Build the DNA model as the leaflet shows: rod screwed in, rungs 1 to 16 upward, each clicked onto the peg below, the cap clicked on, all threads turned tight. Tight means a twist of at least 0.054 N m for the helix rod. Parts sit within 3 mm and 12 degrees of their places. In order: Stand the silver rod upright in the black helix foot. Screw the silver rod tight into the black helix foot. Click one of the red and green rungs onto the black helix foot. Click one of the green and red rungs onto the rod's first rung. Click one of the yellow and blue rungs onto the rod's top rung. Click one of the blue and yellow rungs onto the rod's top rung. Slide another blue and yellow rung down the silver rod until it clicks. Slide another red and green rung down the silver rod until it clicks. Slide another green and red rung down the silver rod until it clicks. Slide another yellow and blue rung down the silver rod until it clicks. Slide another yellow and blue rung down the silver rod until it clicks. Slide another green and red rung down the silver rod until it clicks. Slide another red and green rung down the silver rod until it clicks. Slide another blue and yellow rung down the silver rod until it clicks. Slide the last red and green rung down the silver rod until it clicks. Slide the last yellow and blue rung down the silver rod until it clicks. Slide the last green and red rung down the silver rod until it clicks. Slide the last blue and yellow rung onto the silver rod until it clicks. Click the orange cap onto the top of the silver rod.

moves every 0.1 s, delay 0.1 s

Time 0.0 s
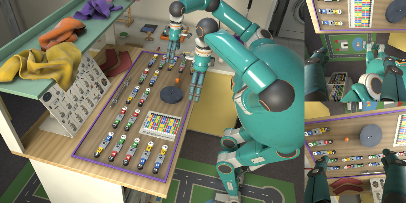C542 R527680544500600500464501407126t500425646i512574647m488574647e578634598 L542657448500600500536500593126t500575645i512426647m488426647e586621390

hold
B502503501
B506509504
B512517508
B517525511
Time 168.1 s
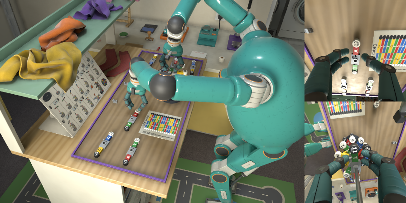C542 R521679512497599513407492535028t500477645i512522647m488522646e560605567 L479719485493600495592505462029t500524646i512478647m488477647e508637421

R488498526508499489500
R492507517505499493500
R498512506
R501513502501500500500e498502498
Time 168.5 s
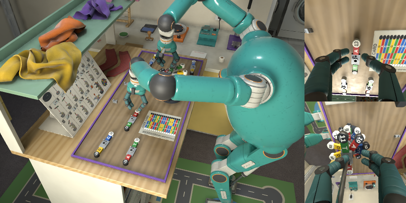C542 R518679520508597521406500534029t500477645i512522647m488523646e557608567 L479719485493600495592504462029t500524646i512478647m488477647e508637421

R501517502
hold
Rt500496503
Rt500494504
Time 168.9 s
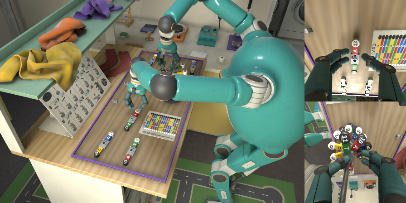C542 R519680520509597521406501534025t500480643i512522647m488523646e557608566 L479719485493600495592505462029t500524646i512478647m488477647e508637421

hold
R498510503t500493505
R498499502
R496490501t500493504
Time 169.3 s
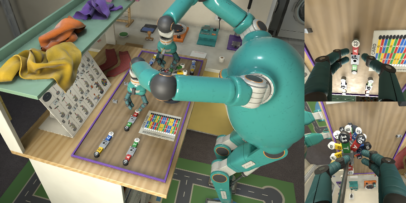C542 R518679520510597521406502534027t500478645i512522647m488523646e557608566 L479719485493600495592505462029t500524646i512478647m488477647e508637421

R493487501t500495502
R485485504499500502500t500501499
R472483510498499502500t500503498
R468485517498499502500t500504498
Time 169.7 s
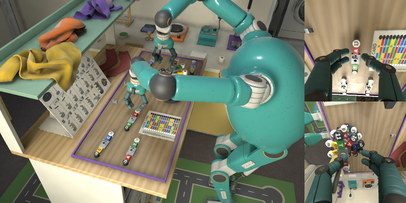C542 R513674522508598521406500534032t500474647i512522647m488523646e557607565 L479719485493600495592505462029t500524646i512478647m488477647e508637421

R482493526498499502500t500502499e505500514
R502503535497498503500e513497531
R522510542497497503500e524497548
R535517547498497502500e532499555
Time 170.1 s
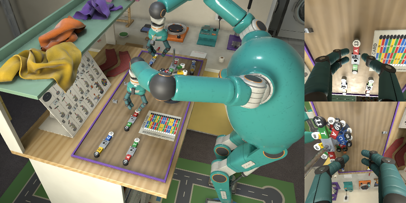C542 R507671532505598517405499532029t500476646i512523647m488523646e560608572 L479719485493600495592505462029t500524646i512478647m488477647e508637421

R539519547498497501500
R539522544498497501500
R538526540498497501500
R539532535498498500500
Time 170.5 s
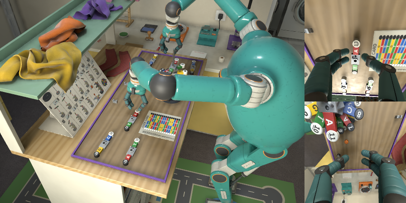C542 R523680552501599514404497527029t500476646i512523647m488523646e575609595 L479719485493600495592505462029t500524646i512478647m488477647e508637421

R538538529499498500500e533514531
R538542525499498500500
R539544524499499500500
R538543524499499501500
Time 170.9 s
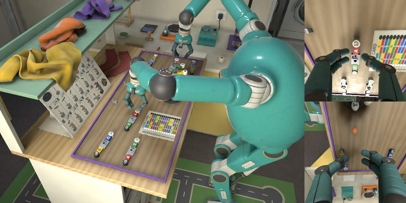C542 R540696565499599512403496524029t500476646i512523647m488523646e590616610 L479719485493600495592505462029t500524646i512478647m488477647e508637421

R537542524499498501500
R533537521
R524527515499499500500
R514516509
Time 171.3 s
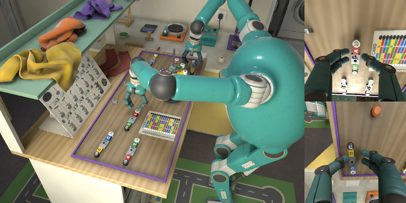C542 R558715576498599510403496522029t500476646i512523647m488523646e605626620 L479719485493600495592505462029t500524646i512478647m488477647e508637421

R506507504
hold
hold
R500511500e494499499
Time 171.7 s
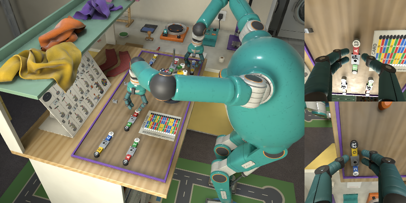C542 R560718578498600510402496522029t500476646i512523647m488523646e609628621 L479719485493600495592505462029t500524646i512478647m488477647e508637421

R501521500
R500521500
R500516500t500505500i500495500m500496500
R500511500t500506500m500495500
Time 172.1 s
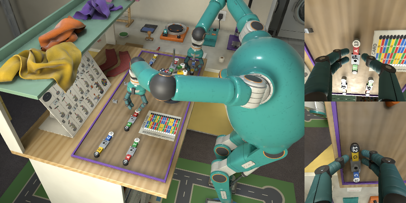C542 R560726577498600510402496522029t500476646i512522647m488523646e605630621 L479719485493600495592505462029t500524646i512478647m488477647e508637421

R500506500t500506500i500494500
Rt500506500i500494500m500495500
R500501500t500506500i500494500m500495500
Rt500501499i500499499m500495500
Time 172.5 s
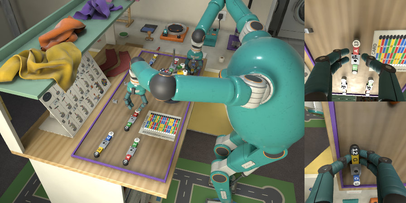C542 R560728577498600510402496522018t500482646i512517647m488518647e603631621 L479719485493600495592505462029t500524646i512478647m488477647e508637421

Ri500500499m500498500
Rt500511496i500491497m500494498
Rt500520492i500485495m500488495
R500499500t500526488i500480492m500483492
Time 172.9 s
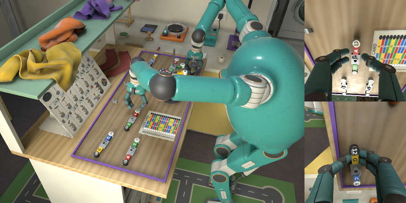C542 R560728577498600510402496522015t500483645i512516647m488515647e603631621 L479719485493600495592505462029t500524646i512478647m488477647e508637421

R500495500t500524488
R500489499m500482492
R499480495500498500500
R497470490500496500500t500523489
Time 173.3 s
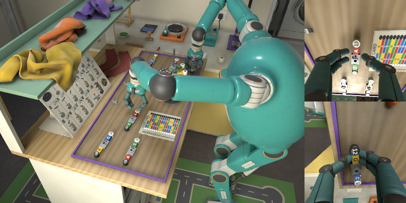C542 R560726577498600510402496522012t500485645i512515647m488515646e604630621 L479719485493600495592505462029t500524646i512478647m488477647e508637421

R494462479501492500500
R493457468501488499500
R491454461501487499500e476471482
R490452458501487500500
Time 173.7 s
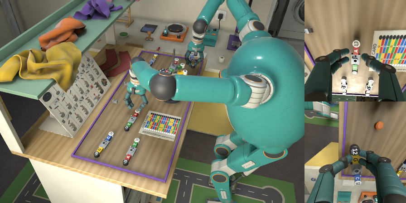C542 R558707566497599510400496507012t500485645i512515647m488515646e602624618 L479719485493600495592505462029t500524646i512478647m488477647e508637421

R490453457502490500500
R490454456502493499500
R489454456503496500500
R489455456503498500500e477468460
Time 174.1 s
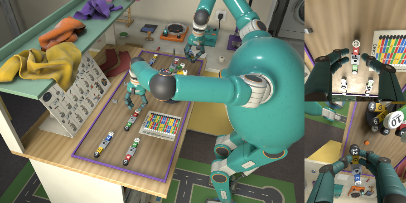C542 R553689550495599512400496494012t500485645i512515647m488515646e590610606 L479719485493600495592504462029t500524646i512478647m488477647e508637421

R489455455503499500500
R489454456503500500500e479478459
R488455456503499500500e478485460
R486459457503498501500
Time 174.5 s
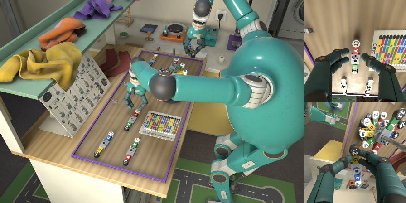C542 R548665528494598518400496492012t500485645i512515647m488515646e580597588 L479719485493600495592505462029t500524646i512478647m488477647e508637421

R476468461504494501500
R467478465504490501500
R463491475504488501500
R466501487503489501500
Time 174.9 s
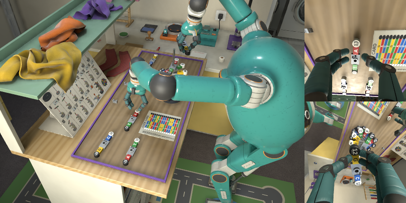C542 R536653511491597523402496481012t500485645i512515647m488515646e571593569 L479719485493600495592505462029t500524646i512478647m488477647e508637421

R479506497501493501500
R492506502
R498503502
R499501501
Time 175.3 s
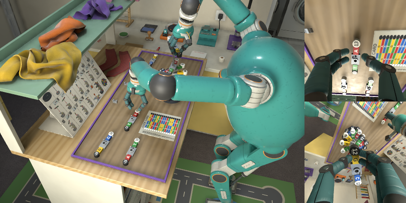C542 R528655510489597524404496472012t500485645i512515647m488515646e566596564 L479719485493600495592505462029t500524646i512478647m488477647e508637421

hold
hold
hold
hold
R501505501501501500500e502497498
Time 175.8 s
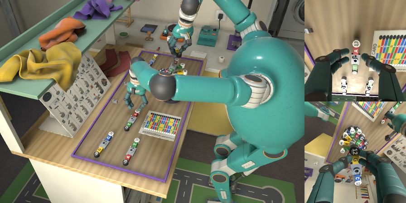C542 R528655510489597524404495472012t500485645i512515647m488515646e566597564 L479719485493600495592505462029t500524646i512478647m488477647e508637421

R502508501501502500500e501498498
R501506503499502500500t500522489m500481491
R499502505496501499500
R499500504492500498500
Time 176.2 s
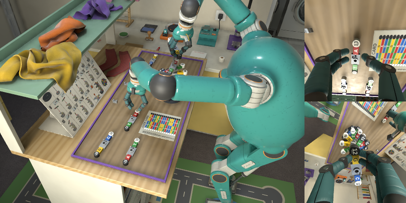C542 R528657511489597523403495475012t500485645i512515647m488515646e566596565 L479719485493600495592505462029t500524646i512478647m488477647e508637421

R499500502489500497500
R499501502490500497500
R500503501493500498500
R500503500
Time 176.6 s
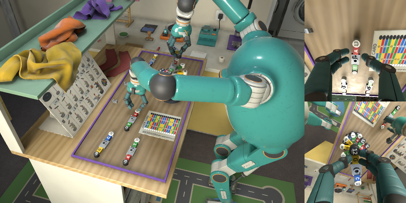C542 R528658512493599509403496475012t500485645i512515647m488515646e566599572 L479719485493600495592505462029t500524646i512478647m488477647e508637421

hold
hold
hold
R501517500
R500533500499500500500
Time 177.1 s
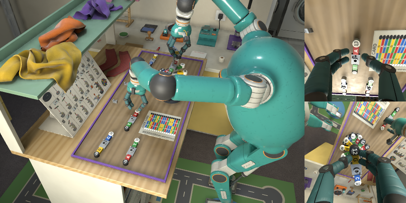C542 R528659512493599508403495475012t500485645i512515647m488515646e566600574 L479719485493600495592505462029t500524646i512478647m488477647e508637421

R499539500e492513505
R500536500e493511503
R501524499
R500513500t500517493i500486495m500485494
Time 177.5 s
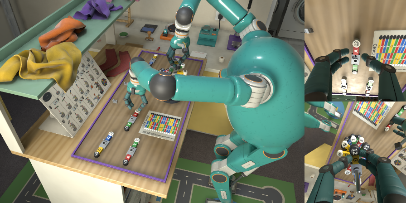C542 R528674511493600507403495475012t500485645i512514647m488515646e563606575 L479719485493600495592505462029t500524646i512478647m488477647e508637421

R500506500t500506498i500495499m500495498
R500504500t500499500i500501500m500501500
R500502500t500498500i500502500m500502500
Rt500497500i500503500m500503500
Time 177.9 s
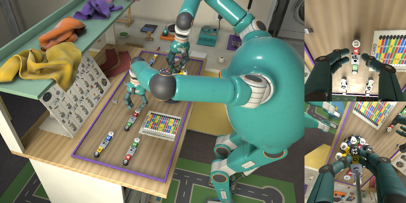C542 R528678511493600507403495475015t500484646i512516647m488516646e561607575 L479719485493600495592505462029t500524646i512478647m488477647e508637421

Rt500496500i500504500m500504500
Rt500494500i500506500m500506500
Rm500504500
hold
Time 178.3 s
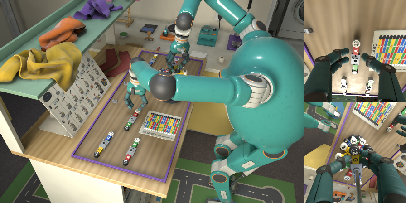C542 R528678511493600507403495475026t500478646i512521647m488521647e561608575 L479719485493600495592505462029t500524646i512478647m488477647e508637421

hold
R500495500 L500507500
R500486500 L500517500
R491485505505498500500 L500522500
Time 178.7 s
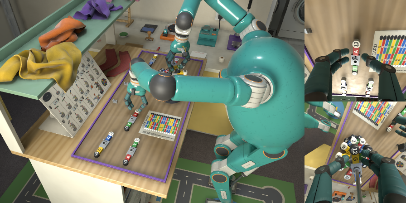C542 R528677511493600507403495475029t500476646i512523647m488522647e562607575 L479720485493600495592505462029t500524646i512478647m488477647e508637421

R477492513514497499500 L500519500t500499500i500501500m500501500
R477502512514497499500 L500513499t500495500i500505500m500505500
R488508506e495501489 L500508499t500495500
R497512503 L500503500t500495500i500505500m500505500
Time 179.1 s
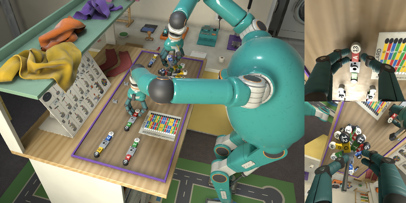C542 R521674516494598521404501471029t500476646i512523647m488522647e559607569 L479729485493600495592504462024t500521646i512480647m488480647e507642423

R500514503 L500501501t500495500i500505500m500505500
R499514503 Lt500494500i500505500m500505500
Lt500497500i500502500m500505500
Rt500497502 Lt500498499m500501499
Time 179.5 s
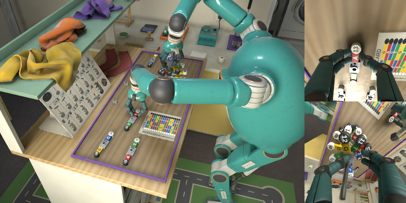C542 R521677516494597522404500471027t500479644i512523647m488522647e559607569 L479729485493600495592505462016t500517646i512484647m488484647e507642423

Lt500489495i500509497m500508497
Rt500496502 Lt500480491i500515494m500514494
R498503502t500496503 Lt500476488i500518492m500518492
R498492500t500496503
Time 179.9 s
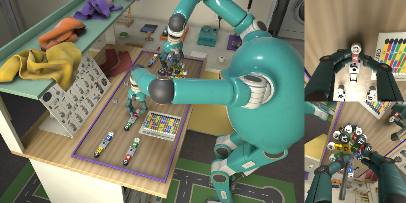C542 R521677516495597522404501471027t500478644i512523647m488522647e559607569 L479729485493600495592504462013t500516645i512486647m488486646e507642423

R498491500500500501500t500496502
R499500501t500498501
R500510501t500501499
R499515502t500502499
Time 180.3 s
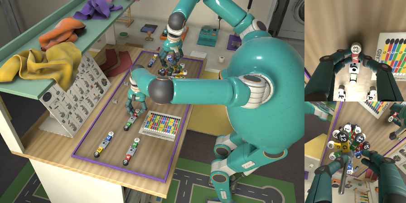C542 R520675516494597522404501472031t500475646i512523647m488522647e559607569 L479729485493600495592504462012t500515645i512486646m488486646e506642423

R499518502
R498517502
hold
Rt500498503
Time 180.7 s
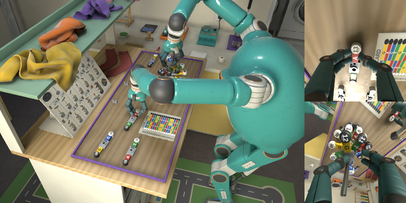C542 R521676517495597523404502472027t500478643i512523647m488522647e559608569 L479729485493600495592505462012t500515645i512486646m488486646e507642423

hold
R497508501t500497504
R498496499e504494500
R494489498499502502500t500497503
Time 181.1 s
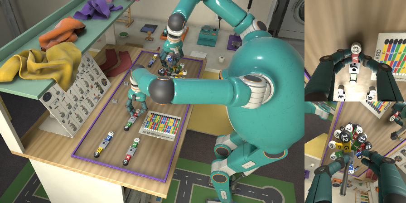C542 R521676516495597523404502472028t500478644i512523647m488522647e558608568 L479729485493600495592505462012t500515645i512486646m488486646e507642423

R490486497499506502500
R479486497499514501500t500501499 L500498500
R463484497499523501500 L500493500
R460491509498524500500 L501484502500499500500
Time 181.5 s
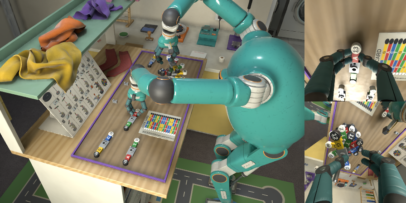C542 R513669516497597522401500487030t500476647i512523647m488522647e558606565 L479728485493600495592505462012t500515645i512486646m488486646e507642423

R467503526498520501500 L502473504500496500500
R476514544497514502500t500500499e500509522 L506462510499491500500
R483520554497509502500 L510453518499486500500
R487523559497507502500 L512448523498482500500
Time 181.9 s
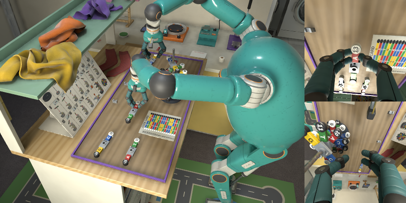C542 R500671529502598519401499514029t500476646i512523647m488522647e555610565 L481714488493600494596505471012t500515645i512486646m488486646e508636423

R488525561497506502500 L514445525498479500500e506471524
R489525558497506502500 L515445526497478500500e507471530
R491528557497506502500 L516445528495478500500e510472537
R495533555498505502500 L518446529494479499500
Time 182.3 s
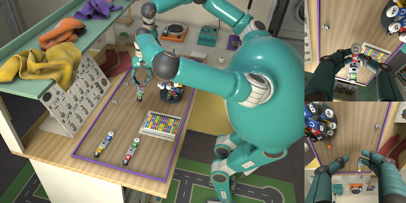C542 R495683555501599514403498524029t500476645i512523647m488522647e559617582 L487690499497599488600504503012t500515645i512486646m488486646e510624433

R500538551498503502500e512518530 L518447530493479499500
R503541548499502501500e512518526 L519450531493478499500
R504543548499502501500e512520524 L521453532493476498500
R504544547499503501500e510523522 L527462535495472498500e527484550
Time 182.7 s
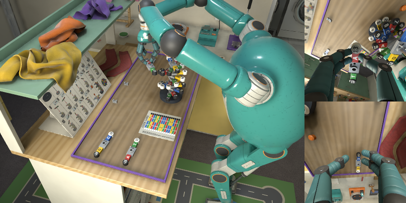C542 R495697575500599511404497529029t500476645i512523647m488522647e564625594 L494670511503598479595504531012t500515645i512486646m488486646e517614452

R503541546e509521518 L533470539497468499500e528487545
R504535539500502501500 L534481535498469499500e522496534
R503524526 L530491526499474499500
R501513514 L521499515500482499500
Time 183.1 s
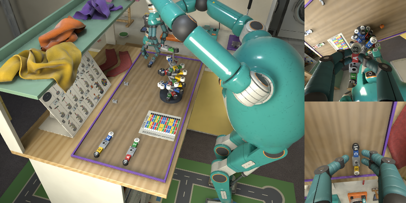C542 R497716596499599510405496532029t500476645i512523647m488522647e568635602 L509656528517596478569504572012t500515645i512486646m488486646e528609471

R500505505 L512503505500492500500
L505504499500498500500
hold
hold
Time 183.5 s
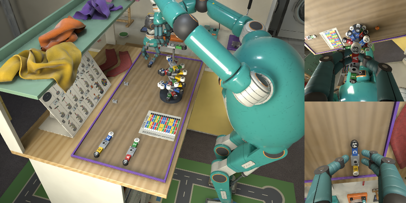C542 R497718598499599510405496532029t500476645i512523647m488522647e568637603 L514656530520596480560504580012t500515645i512486646m488486646e529609472

hold
L500504500
L501507499
L503505498501500502500
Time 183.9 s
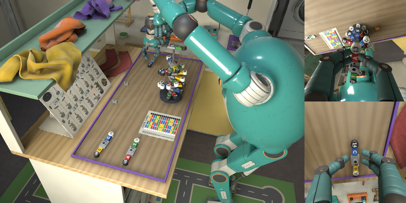C542 R497718598499599510405496532029t500476645i512523647m488522647e568637604 L514657530520596480560504580012t500515645i512486646m488486646e529609472

L504502497502500504500
L504499497505500507500
L503500498507500509500
L501502499506500508500
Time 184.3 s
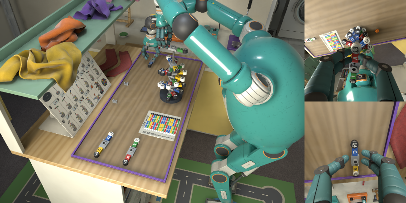C542 R497718598499599510405496532029t500476645i512523647m488522647e568637603 L516658529513598485560504580012t500515645i512486646m488486646e528606467

L500504499505500505500
L500503500503500502500
Lt500478490i500518492m500518492
hold
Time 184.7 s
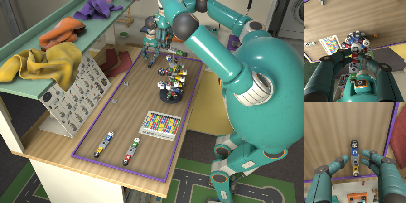C542 R497718598499599510405496532029t500476645i512523647m488522647e568637603 L516659529506599491559503580012t500515645i512486646m488486646e527603461

hold
L499525500
L499547500e490513499
L499538500
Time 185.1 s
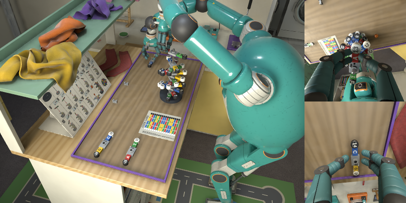C542 R498718598499599510405496532029t500476645i512523647m488522647e568637603 L516663529506599491559503580012t500515645i512486646m488486646e526604460

L500517500t500483493i500513495m500514495
L500507500t500494498i500505499m500505499
L499504500t500501500i500499500m500499500
L499502500t500502500i500498500m500498500
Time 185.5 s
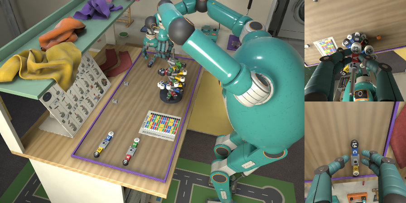C542 R497718598499599510405496532029t500476645i512523647m488522647e568637604 L516674529506599491559503580014t500516646i512485647m488485647e524607461

Lt500503499i500497499m500497499
Lt500503500i500496500m500496500
Lt500505500i500494500m500495500
hold
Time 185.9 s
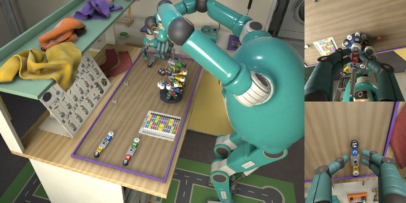C542 R497718598499599510405496532029t500476645i512523647m488522647e568637604 L516675529506599491559503580021t500520645i512482646m488482646e524607461

Lm500497500
R500508500 L500494500
R499518500500501500500 L500486500
R499521500 L503486490499501495500
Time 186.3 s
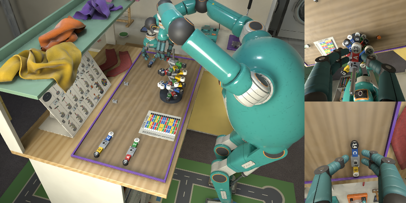C542 R497721598499599510405496532029t500476645i512523647m488522647e568638603 L516673529506599491559503580028t500523645i512478647m488478646e524607460

R500518500t500501500i500497499m500498500 L507493476497503487500
R500512499t500504500i500494499m500495500 L507503477497503488500
R499507499i500494500 L503510489
R500503500t500504500i500495500m500495500 L502513497
